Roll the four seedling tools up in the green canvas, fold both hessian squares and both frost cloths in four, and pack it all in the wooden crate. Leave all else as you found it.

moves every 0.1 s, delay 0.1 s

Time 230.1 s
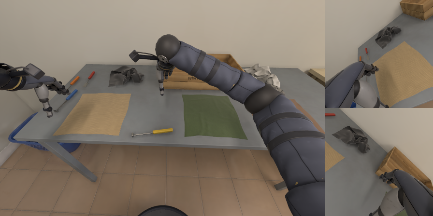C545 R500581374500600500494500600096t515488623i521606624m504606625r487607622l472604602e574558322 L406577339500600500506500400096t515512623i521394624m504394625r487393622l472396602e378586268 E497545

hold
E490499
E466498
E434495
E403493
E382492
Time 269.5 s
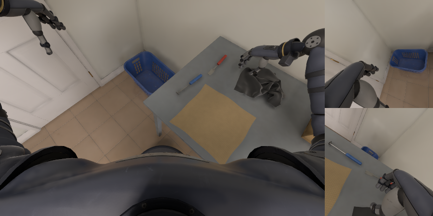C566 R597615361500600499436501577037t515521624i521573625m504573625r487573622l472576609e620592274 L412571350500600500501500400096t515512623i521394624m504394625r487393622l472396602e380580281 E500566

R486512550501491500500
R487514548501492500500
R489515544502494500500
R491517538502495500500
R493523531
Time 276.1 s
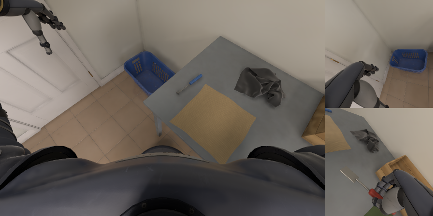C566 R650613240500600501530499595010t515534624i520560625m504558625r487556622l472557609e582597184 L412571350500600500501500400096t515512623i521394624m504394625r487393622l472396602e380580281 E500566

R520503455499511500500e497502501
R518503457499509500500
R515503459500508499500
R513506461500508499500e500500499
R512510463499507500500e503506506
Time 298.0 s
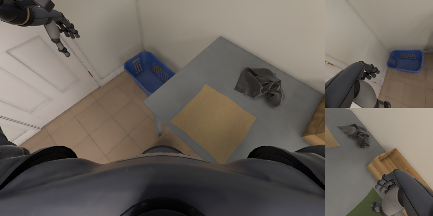C566 R654606238500600500539500592029t514525625i521569626m504569626r487570622l473571610e586598187 L422577350500600500498500400074t515494625i521402626m504408625r488407621l472405607e377577279 E500566

R480493545501492500500 L507505499500502499500t500502499i500501499m500501500l500502501
R479494545501492500500 L507505499t500498500i500500499m500503500r500503500l500502501
R477495544501492500500 L508505499500501500500t500503500i500500499m500501500
R475496543500493501500 L509506499t500502500i500506499m500502500r500503500l500503501
R474496542500493501500 L510507499500501500500t500499500i500499500m500501500
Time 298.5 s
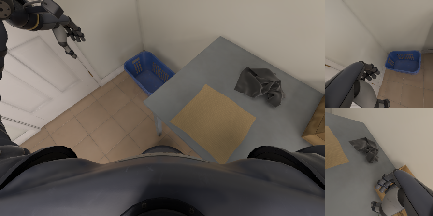C566 R642603263500600500525500597029t514525625i521569626m504569626r487570622l473571610e593600193 L426580349500600500495500400067t515491625i521407626m504412625r488411621l472409608e378578279 E500566

R474496542501492500500 L510507499500502500500t500485499i500503501m500504500r500502500l500502501
R473497542501492500500 L509508499t500499500i500505500m500502500r500503500l500502500
R473498542501492500500 L509508498500501500500t500502500i500508500m500503500r500504500l500504500
R473498541500492500500e522500523 L510508498500501500500t500499500i500499500m500502500l500503500
R471497541500492500500 L510508499500502500500t501485498i500501500m500504499l499499499
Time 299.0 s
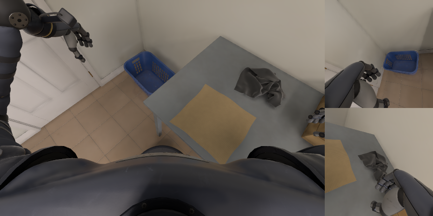C566 R627601286500600500511500599029t514525625i521569626m504569626r487570622l473571610e603600202 L431584348500600500493500400058t515488625i521414626m504416625r488415621l473417611e380581280 E500566

R470498540501493500500 L510509499t499500500i500502500m500503500r500502500l499497498
R470498539501493501500 L510509498500501500500t499504500i500506499m500503500r500504500l499496498
R468498538501493501500 L510509497500501500500i500503500l499496498
R467499537501494500500 L511509498500502500500t501500500i501504500m500503500r500504500l499500498
R465499536501495500500 L511509498t501496500i500502500m500501500l499502498
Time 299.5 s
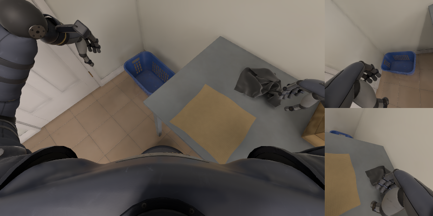C566 R607600310500600500496500600029t514525625i521569626m504569626r487570622l473571610e620595220 L438590347500600500490500401051t515486624i521418626m504421625r488420621l473417611e382585281 E500566

R463499534501495500500 L511510498500501500500t501486498i500507499m500503499r500503500l500504498
R461499532501495501500 L512509498500502500500t500498500i500503500m500503500l500498499
R460500530501496501500 L512509498t500495499i500504500r500503500l500503500
R463500526 L511508498500501500500t501484497i500510499m500506500
R465500522501498501500 L510507498t500498500i500502500m500501500
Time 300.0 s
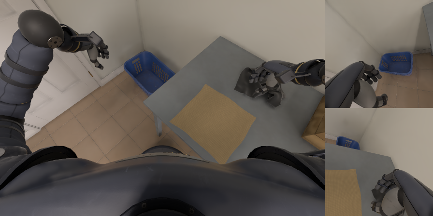C566 R586600327501600500488501599029t514525625i521569626m504569626r487570622l473571610e633581242 L444595346500600500487500401032t516473623i521427625m504425625r488424622l473422609e385588282 E500566

R467501520500497501500 L510506498500501500500t499506501i500501500m500501500r500502500l500502500
R469502518e495505539 L509506499t499510502m500500501l500502500
R469501517501499501500e482528540 L510507499500501500500t500504501l500501500
R463501518501498501500 L511507498500502499500t500498500i500501500m499500500r500502500l500502500
R458502520501498500500 L512508498t501487498i500506499m500503499r500503500l500503500
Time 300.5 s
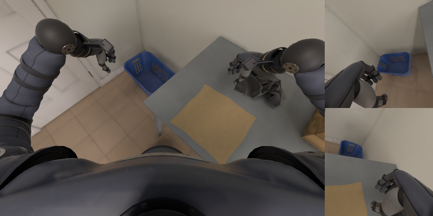C566 R568601337500600499484500599029t514525625i521569626m504569626r487570622l473571610e628584265 L450598346500600500485500401035t515477624i521428625m504427626r488427622l472425609e388591283 E500566

R456502518501498500500 L512508498500501500500t500498500i500501500m500502500
R458502515 L512508498t501489497i500506499m500505499r500502500l500502500
R466502511500499500500 L510506498500501500500t499505501i500500501m500502500
R475501508 L507504498t500498500i500501500
R486501504 L505503498t499507502i500498501
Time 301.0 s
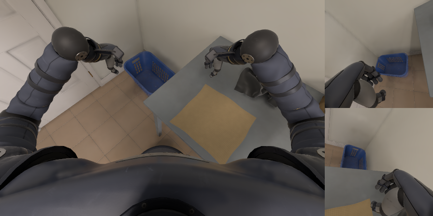C566 R548602344501600500482500598029t514525625i521569626m504569626r487570622l473571610e612594285 L456602345500600500484500401025t515471623i521432625m504431625r488430621l472428609e391594284 E500566

R495500501 L502501499
hold
R500500500
hold
B498500503
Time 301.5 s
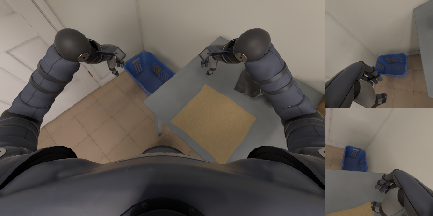C566 R546602345500600500482500598029t514525625i521569626m504569626r487570622l473571610e611595286 L456602344500600500484500401030t515475625i521431626m504431625r488430621l472428609e391594285 E500566

B494500511
B489500522
L499499498 B483499533
B477499543
R498499499 L498499498 B472499551
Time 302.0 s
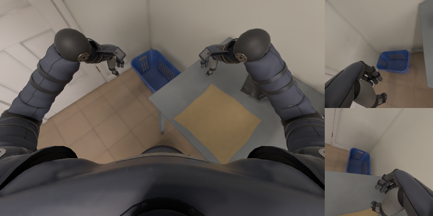C566 R546603345500600500482500598029t514525625i521569626m504569626r487570622l473571610e612594284 L456603344500600500484500401030t515475625i521431626m504431625r488430621l472428609e392594287 E500566

B469498558
B466498566
B463498570
L500500499 B461497573
B460497577
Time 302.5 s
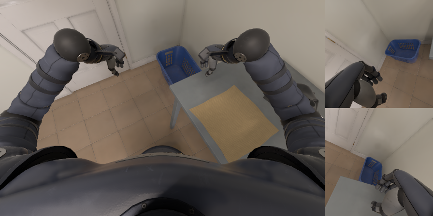C566 R546602345500600500482500598029t514525625i521569626m504569626r487570622l473571610e612595284 L456602344500600500484500401030t515475625i521431626m504431625r488430621l472428609e393594289 E500566

B459497576
B460497574
B462497571
R500500500 B465498567
B468498561
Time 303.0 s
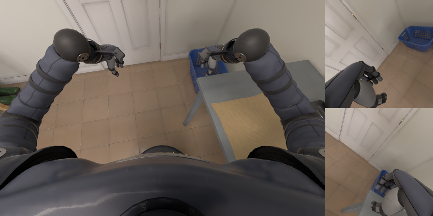C566 R546602345500600500482500598029t514525625i521569626m504569626r487570622l473571610e611595286 L456602344500600500484500401030t515475625i521431626m504431625r488430621l472428609e391594284 E500566

B471498554
R501500500 B476499545
R502500500 B481499535
B486499527
L502501502 B492499516
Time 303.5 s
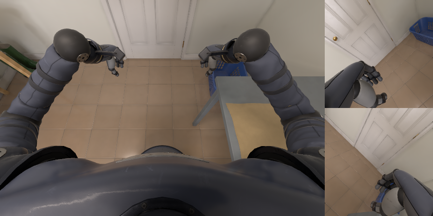C566 R546602345500600500482500598029t514525625i521569626m504569626r487570622l473571610e611595286 L456602344500600500484500401030t515475625i521431626m504431625r488430621l472428609e391594285 E500566

R501501501 B496499505
L501500502 B493499495
B483500486
B472500474
R501497494 L501497495501501500500 B461501464
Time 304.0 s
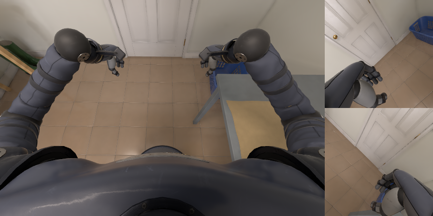C566 R546603344500600499482501598029t514525625i521569626m504569626r487570622l473571610e610594287 L456603344500600499484499401030t515475625i521431626m504431625r488430621l472428609e391594283 E500566

B452502455
R502499498 L501499498 B445502448
L501500499 B440503445
B437504441
B435504441
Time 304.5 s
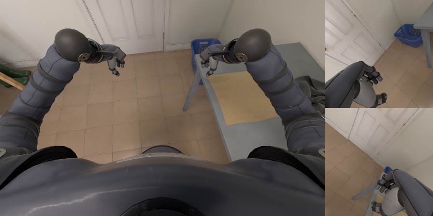C566 R546602345500600500482500598029t514525625i521569626m504569626r487570622l473571610e611594285 L456603344500600500483500402030t515475625i521431626m504431625r488430621l472428609e391594284 E500566

B436504443
B438504445
B442504450
B449503457
B457502465
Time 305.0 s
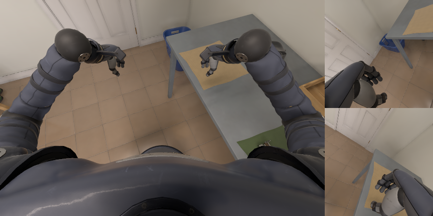C566 R546602345500600500482500598029t514525625i521569626m504569626r487570622l473571610e611595286 L456602345500600500483500401030t515475625i521431626m504431625r488430621l472428609e391594285 E500566

R498501502 B466502472
L498501502 B477501480
B488501491
R499501503 B496501497
B500501493
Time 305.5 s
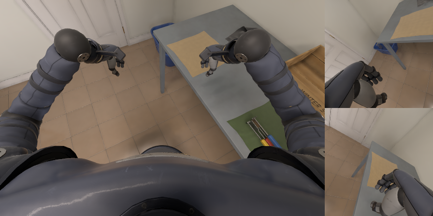C566 R546602345500600500482500598029t514525625i521569626m504569626r487570622l473571610e611595286 L456602345500600500483500401030t515475625i521431626m504431625r488430621l472428609e391594285 E500566

L499501501 B501501483
B501501473
L502499499 B500501465
B500501457
R501500500 L501500500 B500501450
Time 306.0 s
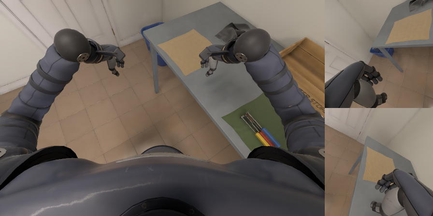C566 R546602345500600500482500598029t514525625i521569626m504569626r487570622l473571610e611595286 L456602345500600500483500402030t515475625i521431626m504431625r488430621l472428609e391594285 E500566

B500501444
B500501438
R501500499 L501499500 B500501433
B500501428
B500501425
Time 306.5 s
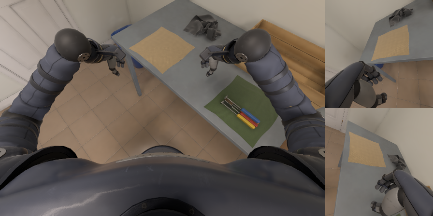C566 R547602345500600500482500598029t514525625i521569626m504569626r487570622l473571610e611594285 L456602345500600500483500401030t515475625i521431626m504431625r488430621l472428609e392594285 E500566

B501501422
B501501421
B500501420
B500501421
B501501422
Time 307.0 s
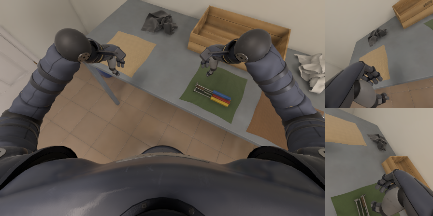C566 R546602345500600500482500598029t514525625i521569626m504569626r487570622l473571610e611594285 L456602345500600500483500402030t515475625i521431626m504431625r488430621l472428609e391594285 E500566

B501501424
R500500500 B501501427
B501501432
B501501437
B500501443
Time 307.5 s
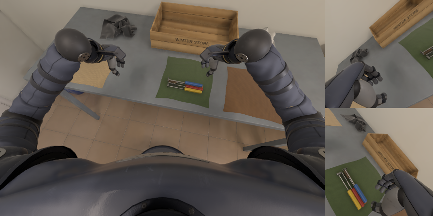C566 R547602345500600500482500598029t514525625i521569626m504569626r487570622l473571610e611594285 L456602345500600500483500401030t515475625i521431626m504431625r488430621l472428609e391594285 E500566

B500501450
R499500500 B501501458
B501501466
L499501500 B501502473
R499499500 B501502481
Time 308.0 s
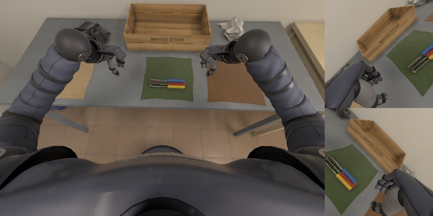C566 R546603345500600500482500598029t514525625i521569626m504569626r487570622l473571610e611595285 L456602345500600500483500402030t515475625i521431626m504431625r488430621l472428609e391594285 E500566

L499500499 B501502490
R499500500
L498500500
hold
hold
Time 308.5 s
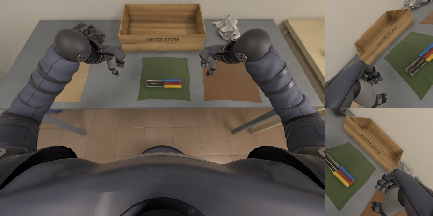C566 R546602345500600500482500598029t514525625i521569626m504569626r487570622l473571610e611595285 L456602344500600500483500401030t515475625i521431626m504431625r488430621l472428609e391594284 E500566

hold
R495509498 L507509498 B500500500
R489519495t501500500r500499500 L514519496i500501500m500501500r500501500l500501500
R483527493501500500500 L520527494501501500500
R480534492t500501500i500499500m500499500 L525533492t500499500l500501500
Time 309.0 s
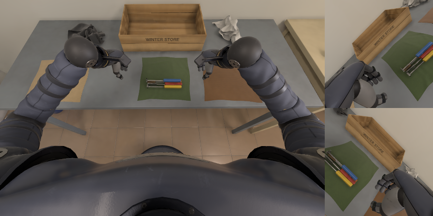C566 R542610343500600500482500598029t515525625i521569626m504569626r487569622l473571610e609598283 L461610343500600500482500402029t515475625i521431626m504431625r488431621l472429609e394598283 E500566

R479537491501499500500 L527537491501501500500
R479537491l500499500 L526537492502501500500m500501500r500501500l500501500
R481537492501500500500 L523536493
R484535494 L519535494
R490531496501500501500 L512531496
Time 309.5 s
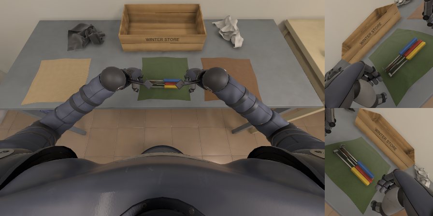C566 R532628339501600502482499598027t515526625i521568626m504568625r487569622l473570610e604606278 L474628339500600502481502402027t515474625i521432626m504432625r488432621l472430609e401607279 E500566

R495526498 L506526498
R498523499 L503523500
R498520500 L502520500
R499516500 L501516500
R500512500 L500512500
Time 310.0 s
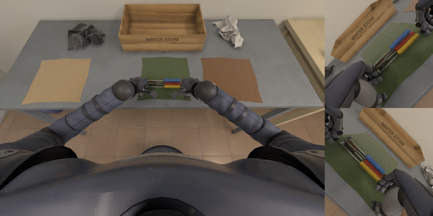C566 R529643338500600502481498598027t515526625i521568626m504568625r487569622l473570610e602611271 L477643339500600502481502402027t515474625i521432626m504432625r488432621l472430609e404611273 E500566

R500507500 L500507500
R500504500 L500504500
hold
hold
R500502501t501504499i500497499m500499499r500493500l500493500 Lt501496499i500502499r499506500l500506500
Rt501511498i500494499m500497499 L500501501t501488497i500507498m500502499
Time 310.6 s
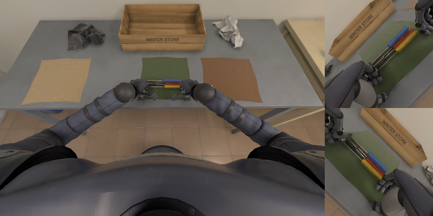C566 R529644339500600502481497598027t514526625i521568626m504568625r487569622l473570610e602611271 L477645339500600502481502402027t515474624i521432626m504432625r488432621l472430609e404612272 E500566

R500502502t503524493i499488497m501494498 L500501502t503476492i500513496m500506498
Rt503526491i499487496m501493498r500498500 L500501502t503475491i500513496m500507498
R500500502t504528486i499484494m500490497r500497500l500498500 L500500502t499508503i500497502m500500501e498497503
Rt503521488i500485494m500491497r500496500l500497500 Lt499511505i500495503r500502500l500502500
R499499501t503519489i499484494m500493498l500497500 L500500501t500496499i500504499m500502500r500503500l500503500
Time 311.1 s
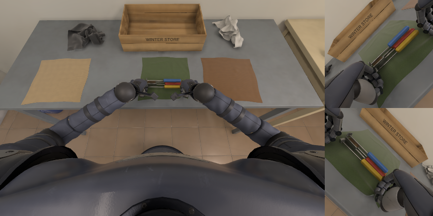C566 R529645339500600502481498598000t516551617i521557623m504557622r487560622l473562610e601611271 L477645340500600502481502402006t516459621i521440624m504437624r487438621l472436609e403611273 E500566

R499500501t503518490i499482493m500495499r500496500l500496500 L501500502t499502502i500503501m500504501r500503500l500503500
R500500502t504518489i499481492m500495499r500496500l500496500
Rt503515492i499482493r500496500l500496500 L500500501t499505503i500501502m500503501r500503500l501503500
R500500501t499484508i496505502m500506503r500499500l500499500 L500501501t501496499i500502499m500502499r500505500l501505500
R500500502t500489508i497506503m500503503r500498500l500498500 L500501501t503479491i499512495m500507497r500506500l500506500
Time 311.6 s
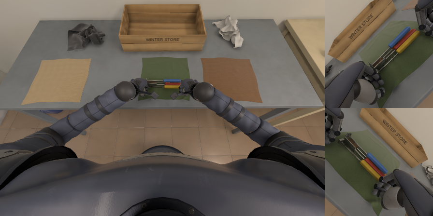C566 R529645340500600502481498598000t516560613i524547621m504552621r487555622l472557610e601611271 L477645340500600502481502402006t515462624i521443626m504440626r487442621l472439609e404611273 E500566

Rt500481510i498505503m500502503r500496500l500496500 L500501502t505465481i499519491m500510495
R500500502t501484509i499501502m500499502 Lt505466479i499520490m500510495
Rt501485509i499500502m500497502r500495499l500495499 Lt506471481m501507497
Rt501486508i499498501m501496501r500496499l500496499 Lt501508505i500502501m500500503r500505500l500505500
Rt501488507i499496500m501495500 Lt501508505
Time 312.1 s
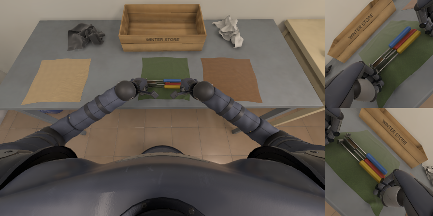C566 R529645341500600503481497598000t514558619i522553626m503552626r487549622l472551609e601611272 L477645341500600502481502402000t514449619i521445625m504447623r487448621l472446609e404611274 E500566

Rt501489505i499493498m501495499 Lt500505504i500504500m500502502r501505500l501505500
Rt502499500i498488496m501494497 Lt500498501i500506499m500504500l501502500
Rt504517490i496477490m502488494 Li500506499m500505500
Rt506529480i495471485m502484491 Lt501496500i500506499m500505500
Rt505529481 Lt502488496i499509497m501504498
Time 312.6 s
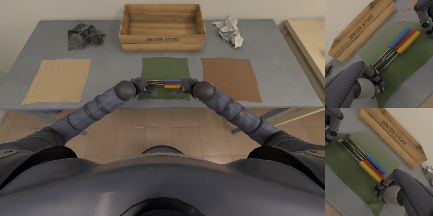C566 R529645341500600503481497598000t516558620i524553627m506549626r487547621l472549609e601611272 L477645341500600503481503402000t514456625i522447626m504450626r488453622l473451609e404611274 E500566

Rt505529481i494472486 Lt504470486i497519492m501510495
Rt506528481 Lt507455473i496526486m501514492
Lt508455473i496526486
Lt508458474
Lm501514492
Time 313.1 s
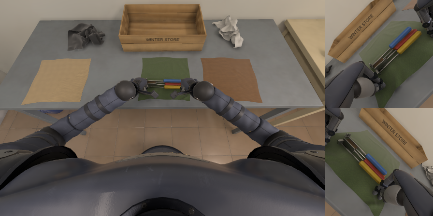C566 R529645341500600503481497598000t514559619i523551626m504548625r487547621l472549609e601611272 L477645341500600503481502402000t514450623i522451625m505452625r488454622l473451609e404611274 E500566

hold
hold
hold
hold
hold
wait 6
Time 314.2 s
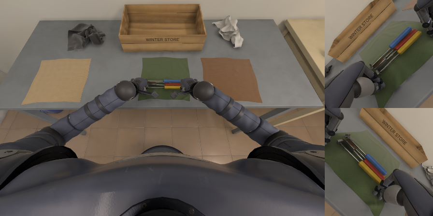C566 R529645341500600503481497598000t514560619i523551626m504548625r487547621l472549609e601611272 L477645341500600502481502402000t513450623i522450625m503452625r488454622l473451609e404611274 E500566

hold
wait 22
R500499499i495475487m502487493 L499498500
R501496499500501500500t505519488i496479490m501490495r500501501l500501501 L499496500501499500500t506469482i497520490m502510494r500499500l500499500
R502493500501502500500t503496500i498495497m500503499r500508501l499507501 L498493500501498500500t503494495i499502498m501498498r499492500l499495500
R502492499501503500500t501485504i499498499m499502499r501504500l500504500 L498492499500498500500t502505501i499500500m501498500r500495500
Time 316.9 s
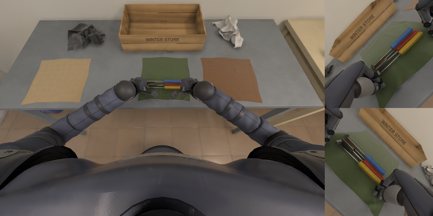C566 R529644341500600503483497598000t516559620i523552626m506548626r487548622l472550609e601611271 L477644341500600503482503402000t513449623i522450626m502452625r488453621l473450609e404611274 E500566

R502495499t499476505i499508500m499510501r501508500l501510500 L498495499500498500500t502517502i500492500m501491501r499490500l500489500
R501499499500502500500t501480506i499504500m500506501r500503500l501504500e501499502 L499499500500498500500t501511502i500498500m500496501r500496500l500496500
R501500500500502500500t500473505i500512501m499515502r500509500l500507500 L499500500500498500500t501517501i501490500m500489501r500491500l500492500
R501500500500502500500t499478506i501508503m499509502r500503500l500502500 L499500500500498500500t500504500i500497500m501497500r500498500l500498500
R501500499t499470506i501516503m499514502r500510500l500509500 L499500499500498500500t501509500i499492499m501490499r500491500l500491500
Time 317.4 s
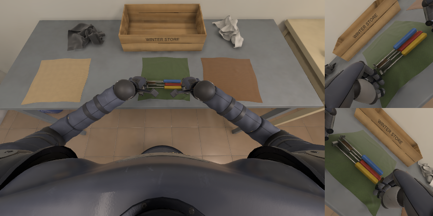C566 R530642340500600503487497599000t514556615i522550623m503552623r488560622l472561609e601611272 L476642341500600503486503401011t514466624i522440626m503441626r487440621l472439609e404611274 E500566

R501500499500501500500t499475507i501513504m499510503r500502500l500503500 L499500499t501502500i499498499m501497499r500497500l501496500
R502500499500502500500t499467507i502520505m500515503r500509500l501509500 L499499499501499500500t500510500i499490499m500490500r500490500l500491500
Rt500489502i500506501m501505501r500501500l500502500 Lt500503500i500497500m500497500r500497500l500497500
Rt500489501i499509500m501510500r500509500l500509500 L499500500500499500500t500510500i500491500m500491500r500491500l500490500
Rt501498501i499502499m500503500r500502500l500502500 L499501500t500504500i500497500m500497500r500497500l501496500
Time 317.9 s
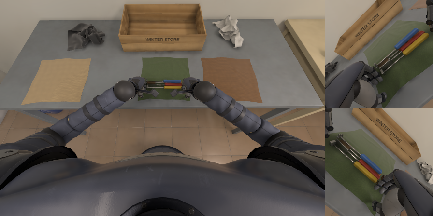C566 R531642340500600503489497599027t513525623i523568627m504568626r488568622l472570610e601611271 L475642340500600504488504401028t515475624i521431625m504431625r487431622l472429610e404612273 E500566

R500500500500501500500t501493501i499508499m500508500r500508500l500508500 Lt500507500i500493500m500493500r500493500l501493500
Ri499505499 Lm500496500
Li500497500
hold
Rt501500501i499500499
Rt501500501
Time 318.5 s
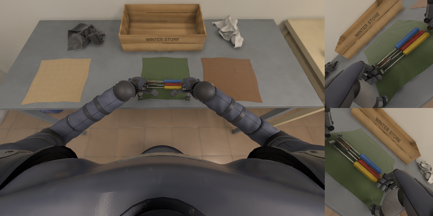C566 R531642340500600503490497599042t515518625i521575625m504576626r488576622l472578610e601611271 L475642340500600504489504401042t515481624i521425625m504425625r487424622l473422610e404612273 E500566

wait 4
R500502500 L500502500
R501504500 L500504500
R500505500 L500505499
R500506500 L500505500
R500506499 L500506500
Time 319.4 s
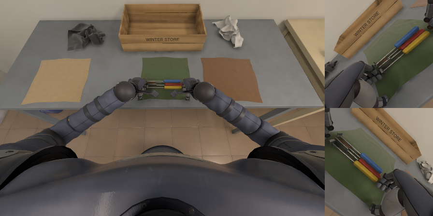C566 R531643340500600503490497599042t515518625i521575625m504576626r488576622l472578610e601612271 L475643340500600504489504401042t515481624i521425625m504425625r487424622l473422610e404612272 E500566

R500505499 L500505500
L500504500
R500504500
hold
Rt501498500
